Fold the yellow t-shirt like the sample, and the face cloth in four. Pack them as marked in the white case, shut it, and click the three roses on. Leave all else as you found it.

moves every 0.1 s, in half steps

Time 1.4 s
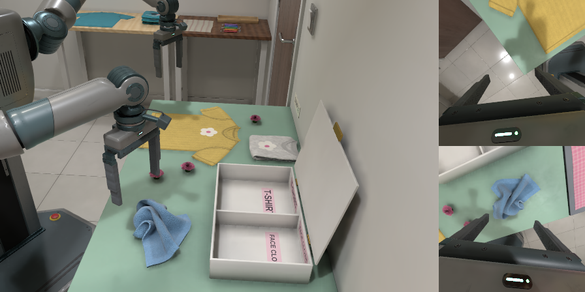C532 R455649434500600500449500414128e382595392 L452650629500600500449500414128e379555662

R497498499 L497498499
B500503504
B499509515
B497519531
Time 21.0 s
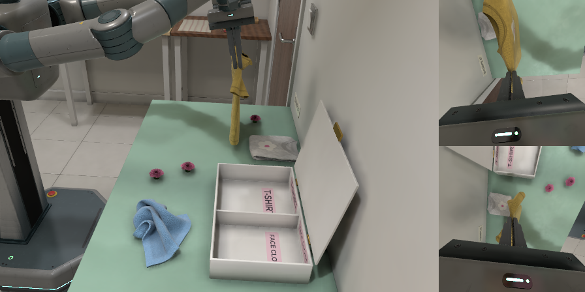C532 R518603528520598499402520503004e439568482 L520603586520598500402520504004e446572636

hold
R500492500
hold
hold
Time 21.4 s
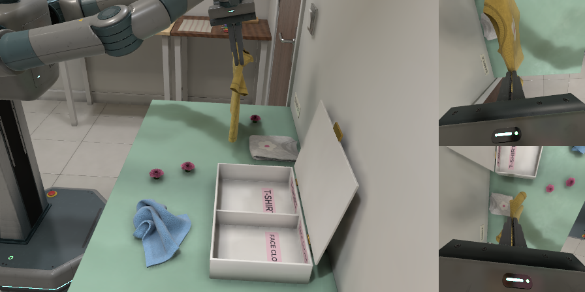C532 R519601528520598499402520503004e439566484 L521601586521598499402521504004e446570635

hold
hold
hold
hold
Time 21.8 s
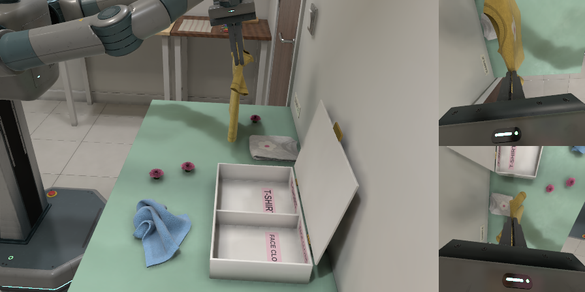C532 R519601528520598499402520503004e439566484 L521601586521598499402521504004e446570636

hold
hold
hold
hold
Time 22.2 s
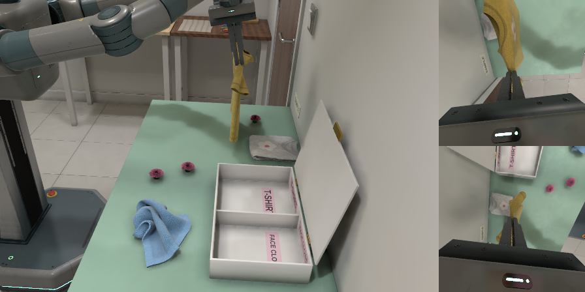C532 R519601528520598499402520503004e439566484 L521601586521598499402521504004e446570636

hold
hold
hold
hold
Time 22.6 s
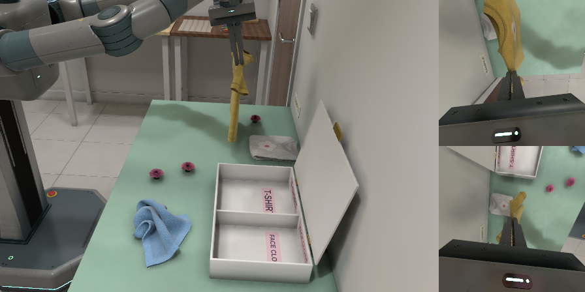C532 R519601528520598499402520503004e439566484 L521601586521598499402521504004e446570636

hold
hold
hold
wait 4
R506500499501500497500 L506500499
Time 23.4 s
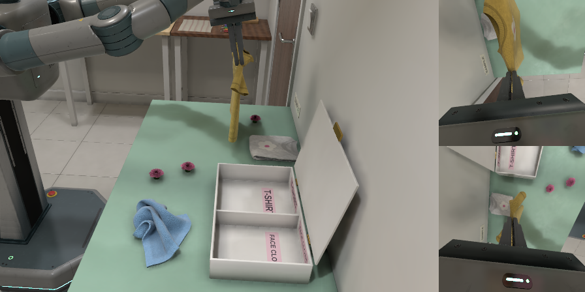C532 R519601528520598499402520503004e439566484 L521601586521598499402521504004e446570636

R515502499 L516504501501500497500
R528508498500502496500 L530510499
R535516499499502494500 L538516500500500496500
R529530500498502492500 L529530501499500494500e507512486
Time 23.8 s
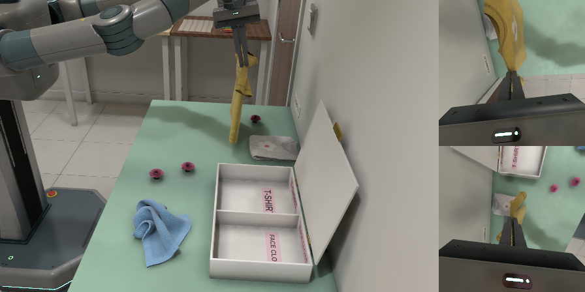C532 R523603527522597499403522504004e439567486 L525603585522598499403522504004e446570632

R515542499500500491500 L516542501e502526510
R493552499 L494552501501500493500
R475554499501500493500 L476554500499500494500
R462552500499500494500 L461552501499500494500
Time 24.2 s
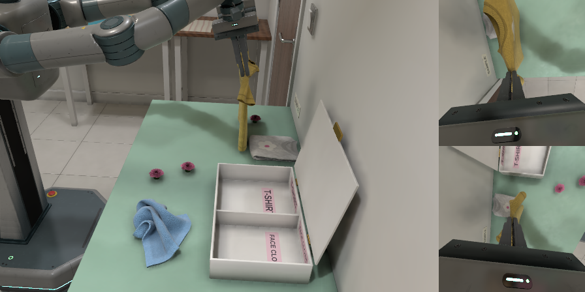C532 R523611527526597499404526504004e440572481 L525611585525597499403525504004e447575636

R453550500500500491500 L454550502498500492500
R448546503500500491500 L448544503500500491500
R445542502501500493500 L446542503500500491500
R444540502501500493500e490540451 L444540502499500494500
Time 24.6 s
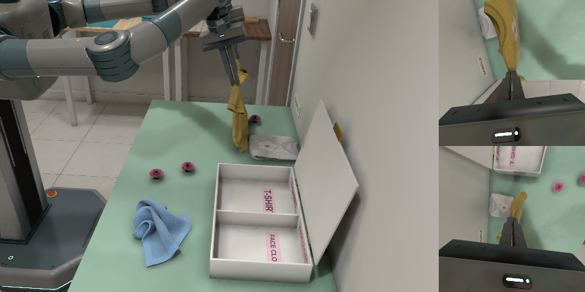C532 R516618528531595499405531504004e438578471 L518619586530595499405530504004e446583647

R443536501501500493500e489538454 L444538502499500494500
R441538501499500494500e488538457 L441536501499500494500
R441534501499500494500e487532459 L441534501499500494500
R441536501499500494500e490532465 L439534502499500494500e488528539
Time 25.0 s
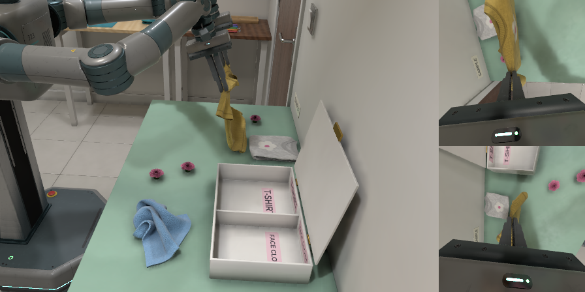C532 R507624528535594499406535504004e436583463 L509624586534594499406534504004e445588655

R441536501499500494500 L441538501499500494500e488528539
R444538502501500493500 L444538502499500494500
R444540502501500493500 L444540502499500494500
R445542502499500494500 L444540502499500494500
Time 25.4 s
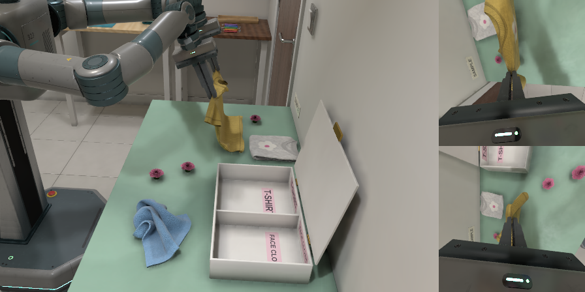C532 R498631529539592499408539504004e434588457 L501631587538592498408538504004e442593661

R445540502499500494500 L445540502501500493500
R445542502499500494500 L445542502501500493500
R445542502499500494500 L445542502501500493500
R447542501499500494500 L445542502499500494500
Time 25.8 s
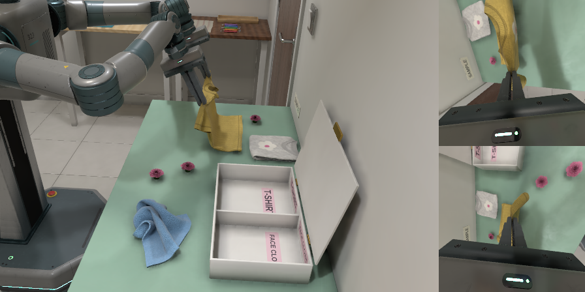C532 R490637529542591498409542504004e432592453 L492637587542591499409542504004e441597666

R447542501499500494500 L445542502499500494500
R447542501499500494500 L448542503499500494500
R447542501501500493500 L447544501
R447544501 L448544503500500496500
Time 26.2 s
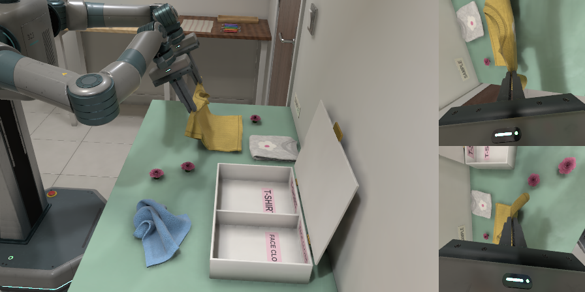C532 R482644529546589498411546504004e430597450 L485644587545589498411545503004e439603669

R447544501501500493500 L447544501499500494500
R448546503499500494500 L447544501501500493500
R448546503499500494500 L447544501501500493500
R450544502499500494500 L448544503
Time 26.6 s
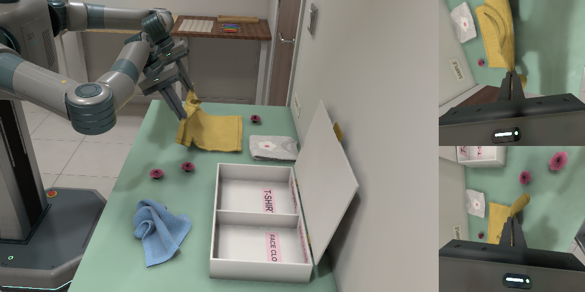C532 R475652530549587498413549504004e429602448 L477651588548588498413548504004e437608671

R450546502499500494500 L451544503499500494500
R450546502499500494500 L450546502499500494500
R450546502499500494500 L450546502499500494500
R450546502499500494500 L450546502501500493500
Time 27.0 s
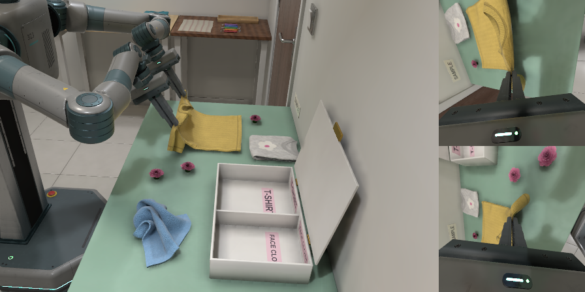C532 R467659530552586498414552503004e427607447 L469659588551586498414551503004e435613673

R450546502499500494500 L450546502501500493500
R450546502501500493500 L452546501501500493500
R452548501501500493500 L452548501499500494500
R452548501500502491500 L453548503498500492500
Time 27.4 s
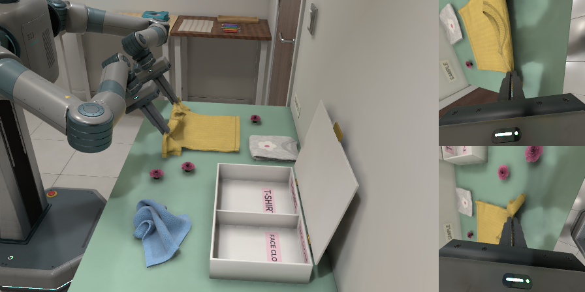C532 R460667530555584498417555504004e426614447 L462666588554584498416554503004e434620673

R453548500498500492500 L453548503500500491500
R455546504499500494500 L454546502
R461542501499500494500 L459542502500500496500e489534496
R467536500 L467536500500500496500e492526497
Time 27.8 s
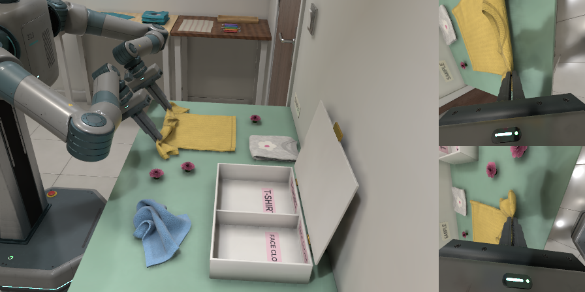C532 R453674531558581498419558503004e425621448 L455674589557582498418558503004e432627673

R473528499 L473528499
R482516500 L480518500
R489508501
hold
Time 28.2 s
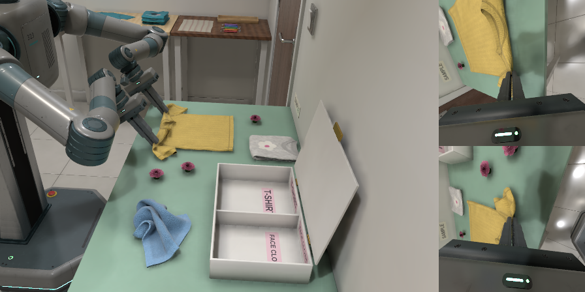C532 R451677531559581498419559504004e424625449 L453677589559581498419559503004e431629672

hold
hold
hold
hold
R500500500
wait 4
R497498499499500498503 L498496501499500498503
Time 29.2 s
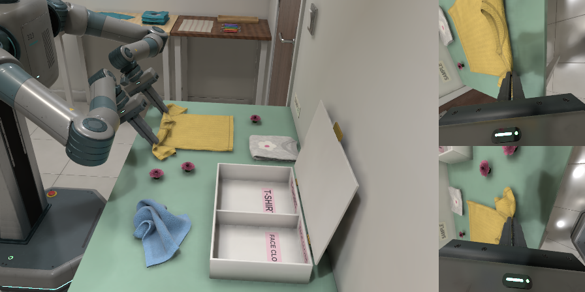C532 R451677531559581498419559504004e424625449 L453677589558581498419558503004e431629672

R495496498499500498509 L498496501499500498508
R493494499 L497494499
R491490500500500500507e504490498 L496494500500500500508
R489490501501500502500e506480499 L493492499501500502500
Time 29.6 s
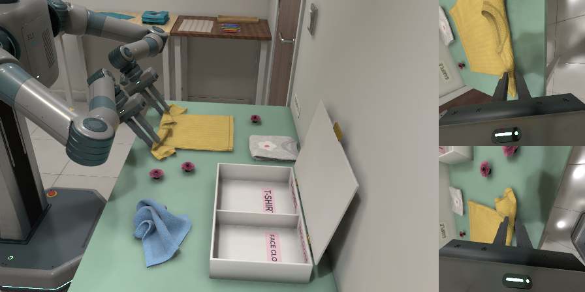C532 R450677531559581497419559503020e424625449 L452676589559581498419559503020e431629673

R487490500500500504505e509472500 L489492501500500504504
R482490500500500509500e508474498 L484490499500500509500
R478490500500500513504e505480497 L479490501500500513505
R474490501500500520500e505480496 L476490500500500520500e512470501
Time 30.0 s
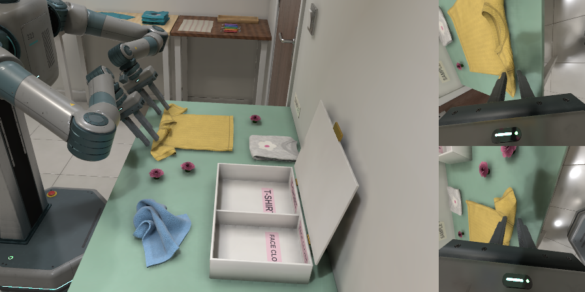C532 R448675531556583498417556503029e426621449 L451675589556583498417556503029e431628672

R471488500500500524505e504478494 L471488500502500523504e518450500
R471484500502500528500e504472494 L471484500502500528500e517446503
R471478500501500530503 L471476500501500530504e513448505
R480466500502500532500 L479466501500500533500e512436507
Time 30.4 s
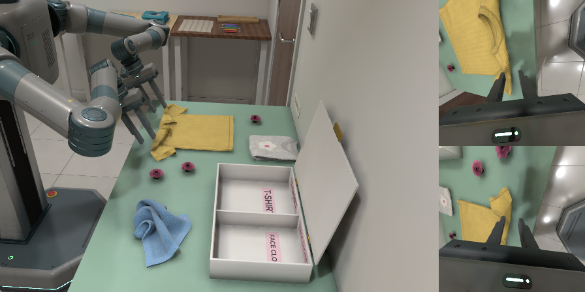C532 R444673531544590498410544504037e426617448 L447673589544590498410544504037e434621672

R487456502500500533500 L487456502500500533500e513420509
R496446500501500530500 L496446500501500530500e514420507
R498442501501500526503 L499442498499500527503e510432506
R500446500501500521500 L499446498500500522500
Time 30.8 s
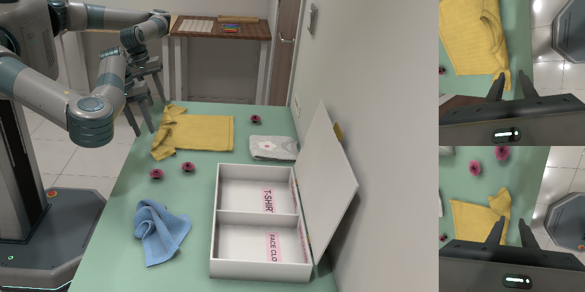C532 R443666531529596499404529504040e427609447 L445666589529596499404529504040e436609673

R500456500501500515500 L501454497499500516500
R500470500501500511500 L500470500501500511500
L500484500
hold
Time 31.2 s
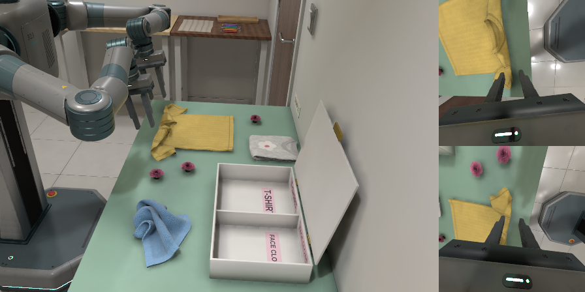C532 R443661531522598499402522504040e428605447 L446661589521598499402521504040e436605673

hold
hold
R505498502499500503497 L504498498501500502497
R512498503500500504492 L512498497500500504492
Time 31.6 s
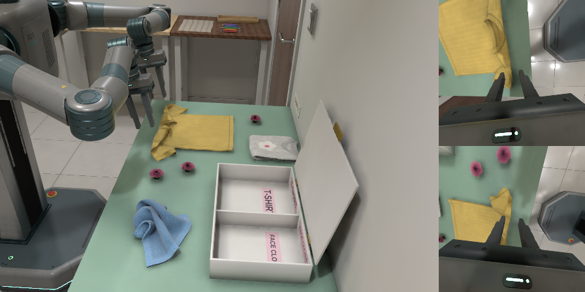C532 R443661531521598499402521504037e428605447 L446661589521598499402521504038e436605673

R524500504499500507500 L524500495499500507500
R532500507501500511494 L532500494500500509493
R539502508500500513500 L539504493500500513500
R545504510501500515493 L542504491501500515494
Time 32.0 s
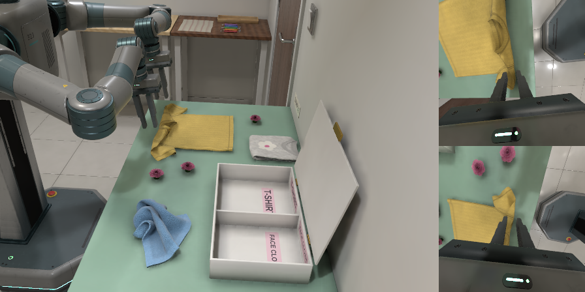C532 R448661532516599499401516504026e429605449 L450661588516599499401516504025e437605672

R548506513501500515500 L546506489501500515500
R549508514501500515495 L545508487501500515494
R547508515501500515500 L545510487501500515500
R547510515499500516497 L545510487501500515500
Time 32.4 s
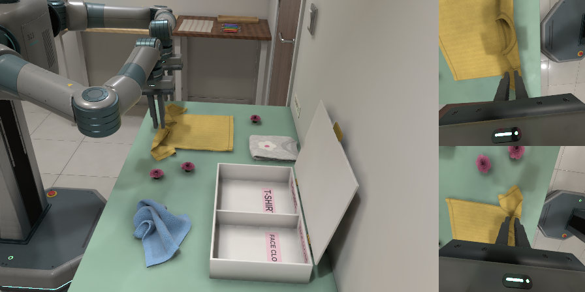C532 R456662533507600499400507504014e431606452 L458662586507600500400507504013e438605669

R545512516500500518500 L545512487499500516500
R543516517500500518500 L544516486500500518496
R542520518501500517500 L541520485500500518500
R539524517501500517496 L539524484501500517500
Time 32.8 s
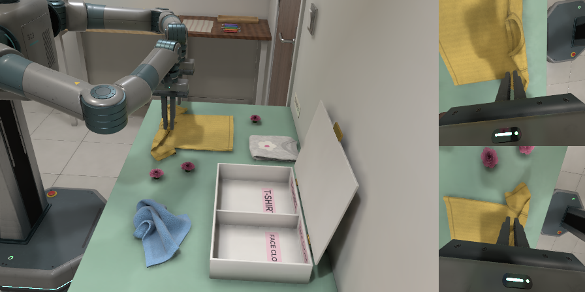C532 R463665536497600499400497504011e433607458 L465665584497600500400497504008e441606664

R534532515501500517500 L533530486501500517500
R526538512501500517500 L524536491501500517500
R514546507501500515500 L513544494501500515500
R502548504501500511500 L501550497501500511503
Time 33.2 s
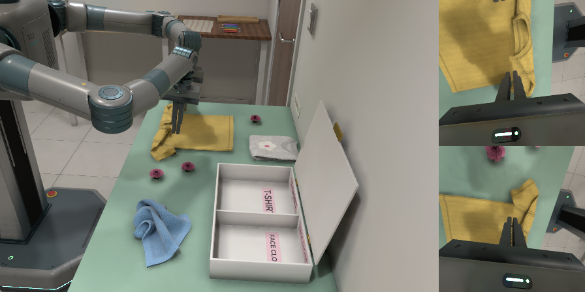C532 R468671538487599500401487504004e435610464 L470670582487599501401487504008e442609658

R489548501499500507500 L488550499499500507503
R479544501500500504500 L478546500500500504503
R465532501 L465532501499500503496
R454518502 L454516502
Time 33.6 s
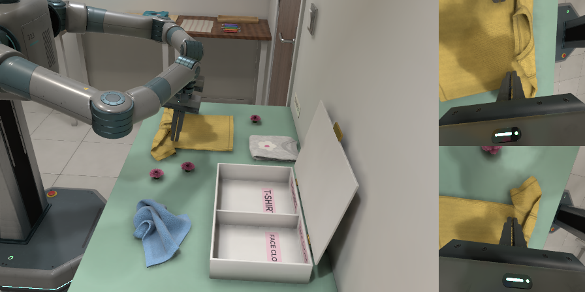C532 R466678538483599500402483504004e435614464 L467678582483599501401483504005e442614658

R445506502 L447506501
R441500501 L443500501e492504517
R441498501 L441498501
R441498501 L441498501500500500497
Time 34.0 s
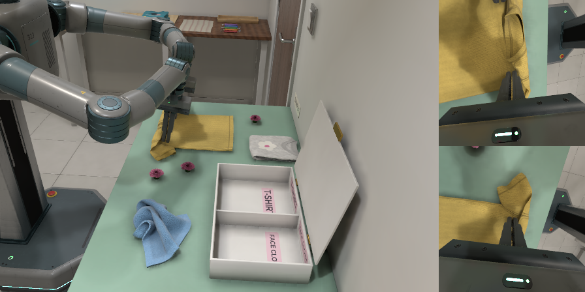C532 R457679539483599500401484504004e433616461 L459679582484599501401484504005e440615661

R441498501 L441498501
R441498501 L442498503501500502507
R441498501 L442498503
R441498501 L439498502
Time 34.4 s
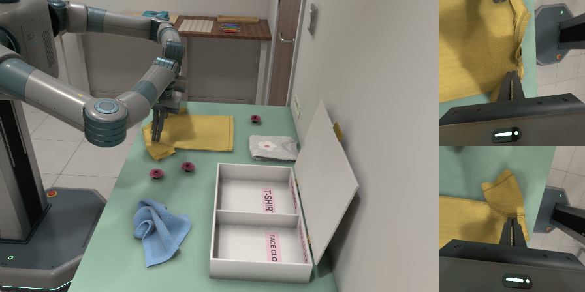C532 R448679539484599500401484504004e432617459 L450679583483599501401483504004e439616664

R441498501 L439498502
R441498501 L439498502500500500500
R441496501500500500500 L441496501499500498500
R443492501500500496506 L445492502500500496505
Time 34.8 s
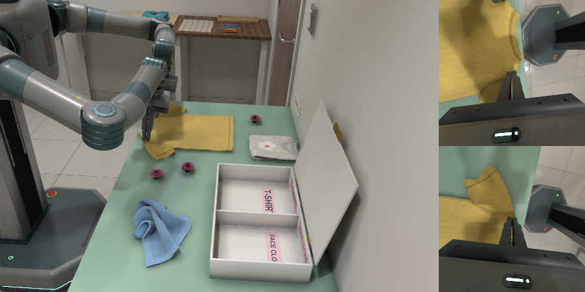C532 R439679539484599500401484504004e431618457 L441679583484599501401484504004e438617666

R452480501500500491500 L452482501500500491500
R461470501499500489504 L461470501501500488505
R473460499499500489500 L473460499498500487500
R485458501499500489500 L485456501499500489500
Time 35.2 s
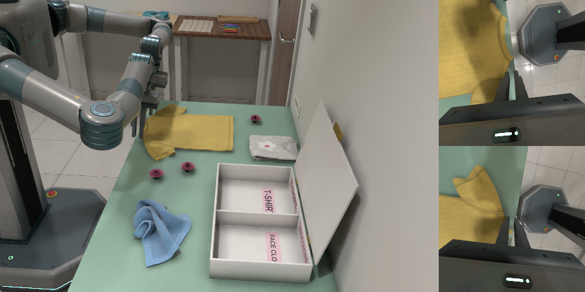C532 R433675539489599500401489504013e431617456 L435675583489599501401489504013e438616667

R491460500500500491500 L491460500498500492500
R496466500 L496466500499500494500
hold
R497488499499500498503 L497488499501500497503
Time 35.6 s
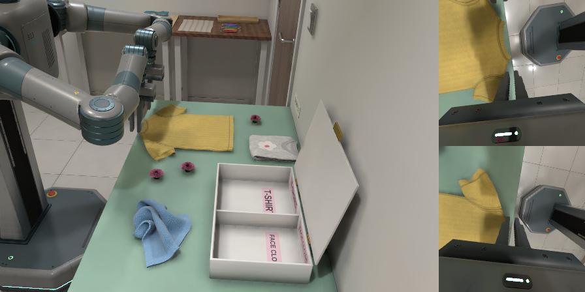C532 R432670539493600500400493504013e431613456 L434670584493600500400493504013e438613667

hold
hold
R498498501 L498498501
hold
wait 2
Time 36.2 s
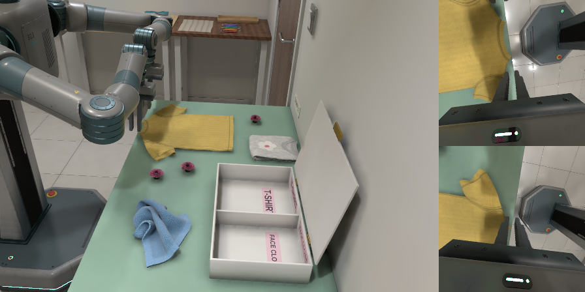C532 R432669540493600500400493504016e431613456 L434669584494600500400494504016e438612667

B501500500
B507500500
B519500500
B533500500
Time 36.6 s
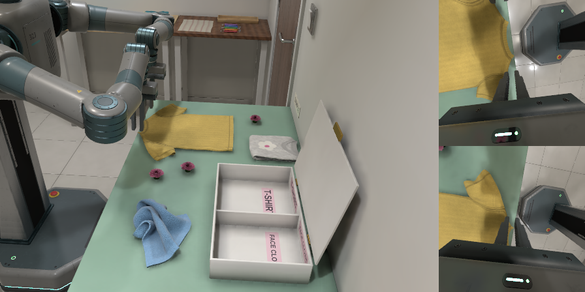C532 R436669539494600500400494504016e434613456 L438669583494600500400494504016e441612667

B542501500
B545501499
B543501499
L491494500500500500500 B535500499
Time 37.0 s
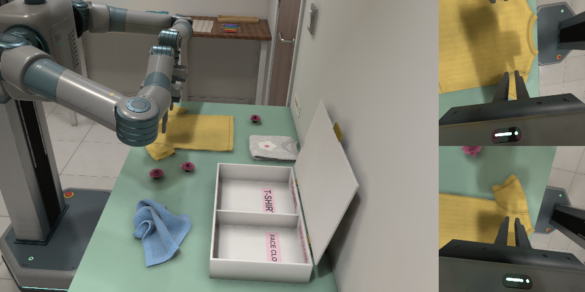C532 R455670539493600500400493505016e452613455 L457670583494600500400494504016e459612666

B522500500
L493496499
hold
hold
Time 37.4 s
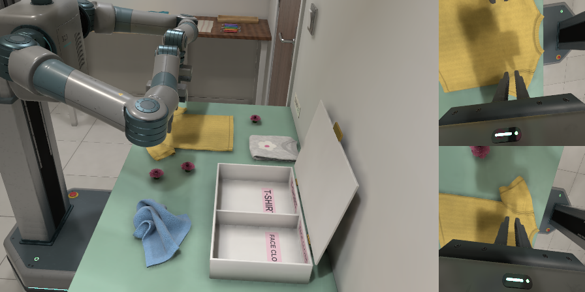C532 R458669539493600500400493504016e458613455 L460669583494600500400494504016e465612666

hold
hold
hold
hold
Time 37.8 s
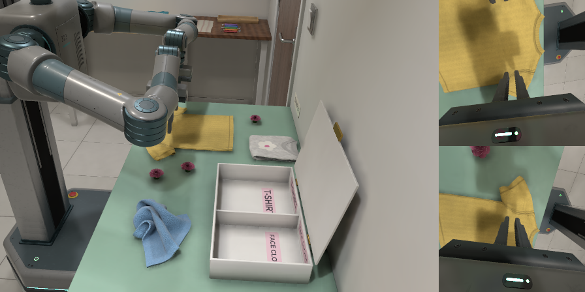C532 R459669539493600500400493505016e457613455 L460669582493600500400493504016e465612666

hold
hold
hold
R512496501500494500500 L498496505500494500500
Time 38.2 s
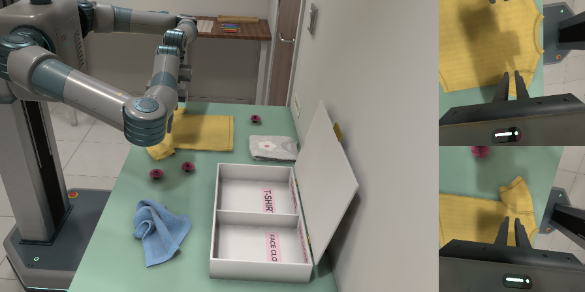C532 R458669539493600500400493504016e457613455 L460669582493600500400493504016e465612666

R529492504502486499503 L499494512499486498503
R550488507501478497500 L499490521501478497500
R565484511501470497504 L497488526501470497505
R578484516500464496500 L498486532503464496500
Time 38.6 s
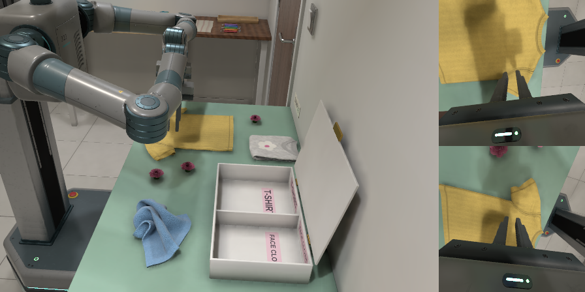C532 R466668540494600499400494493020e458612456 L460668585495600500400495493022e464612669

R585482521502458495500 L497486535502458495503
R588484527502454495500 L498486534502456495500
R587484530502454495505 L497488535502454495503
R584486533502454495500 L498490532500454496500
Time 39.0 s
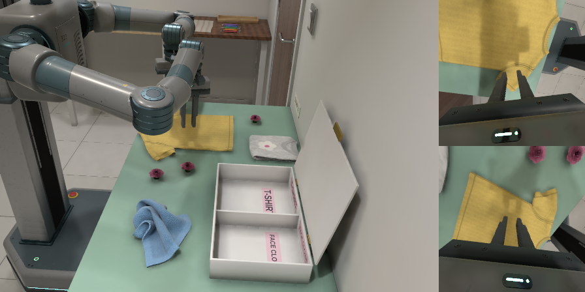C532 R480665543496600499405496469025e461609462 L460666591497600500405497469028e461611674

R581490535502454495500 L498492532500454496500
R574492536502454495500 L498494528500454496500
R566494537502456495503 L497496526501454497500
R560494538502456495500 L497498521501454497500
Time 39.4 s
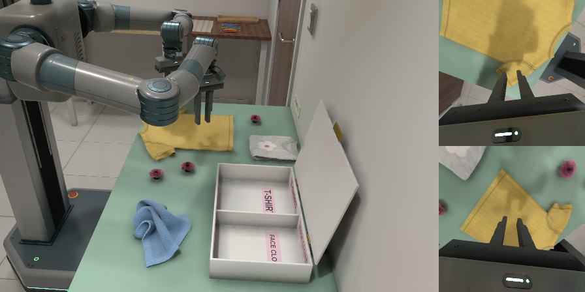C532 R492664549498600499415498447028e464606469 L460666595500600499415499447028e458610679

R552496540502458495500 L497498521502454499503
R548498546503456496500 L496500520502454499500
R546500551501456497500 L496500520500454500500
R545502558502454499500 L496502520500454500500
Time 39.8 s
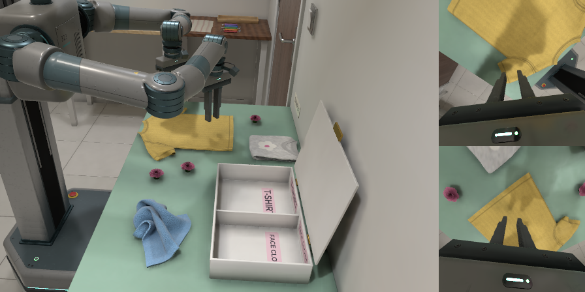C532 R500664556499600500430499428028e467605477 L460666599500600500431500427031e456610682

R546504564501454497500 L496502520500454500500
R544506570501454497500 L496504520500454500500
R543506572501454497500 L497504517500454500500
R540506574499454498500 L496506515500454500500
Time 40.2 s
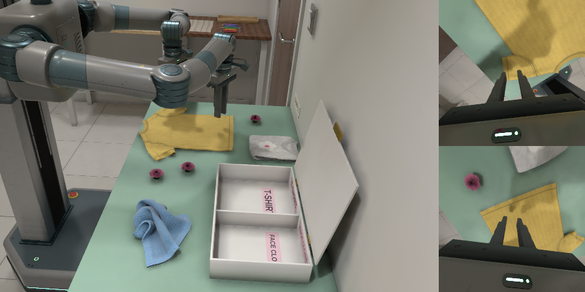C532 R507666567500600500450500413028e469604489 L460667602500600500452500413031e454611685

R536508571500452500500 L497506512500454500500
R533510569500452500500 L496506511500456500500
R529510561502454499500 L496506511500456500500
R524510555501454497500 L497506508500456500500
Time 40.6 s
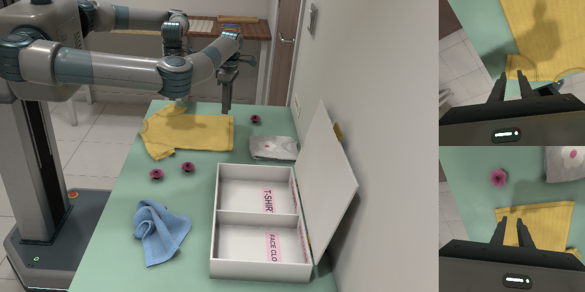C532 R513667578499600500474499404028e470603503 L459668604500600500474500403031e452612687

R520512546501456497500 L496510506500456500500
R514522540501462497500 L497518504500462500500
R510532535502470499500 L498528501500472500500
R506544526 L499538498502482499500
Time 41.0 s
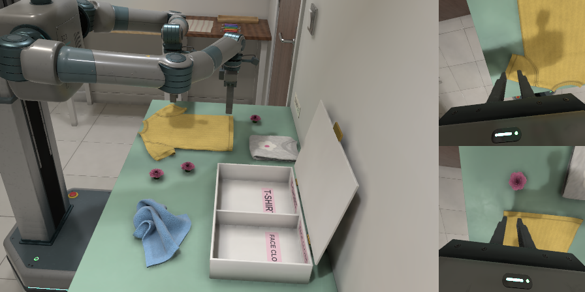C532 R515671584499600500494500400028e470604512 L459671605500600499493499400031e451614688

R502546519 L499544498
R500534509 L497534499
L497520499500500500500
hold
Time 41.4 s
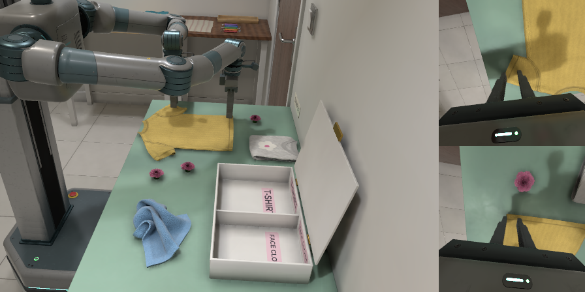C532 R516677586499600500496500400028e469607515 L459676605500600500496500400031e450618688

R497500499499500498500
hold
hold
hold
hold
